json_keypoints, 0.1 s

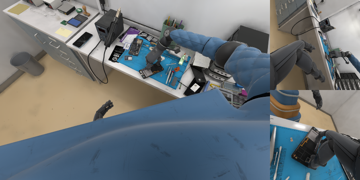R 505 -249 764, 2 -10 -100, -23 97 -10, 29, tips 18 15 108, 27 77 110, 6 44 75, -13 40 67. L 266 69 787, 24 -97 8, -91 -19 37, 96, tips 17 13 122, 29 -106 124, 6 -107 125, -18 -107 121. Head -15 66. Camera 104 -15 1370, 39 -11 -92, -26 -97 0
{"right": {"points": [502.1, -237.3, 883.1, 510.0, -272.7, 766.1, 499.0, -225.2, 761.3], "thumb": [17.6, 15.0, 107.8], "index": [26.7, 77.2, 110.0], "middle": [5.6, 43.8, 74.7], "ring": [-13.1, 40.2, 66.6]}, "left": {"points": [237.9, 185.4, 777.9, 213.5, 58.0, 808.8, 318.9, 80.2, 765.8], "thumb": [16.8, 12.6, 122.0], "index": [29.1, -105.9, 123.5], "middle": [5.6, -106.9, 124.6], "ring": [-18.0, -107.0, 121.0]}, "head": [-0.262, 1.154]}

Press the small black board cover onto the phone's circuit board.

{"right": {"points": [502.8, -238.4, 885.5, 510.8, -273.8, 768.6, 499.9, -226.7, 763.7], "thumb": [17.6, 14.7, 107.6], "index": [26.7, 76.2, 109.0], "middle": [5.6, 43.8, 74.8], "ring": [-13.1, 40.2, 66.7]}, "left": {"points": [237.8, 185.1, 777.9, 213.4, 57.8, 808.7, 318.8, 80.0, 765.8]}, "head": [-0.264, 1.153]}
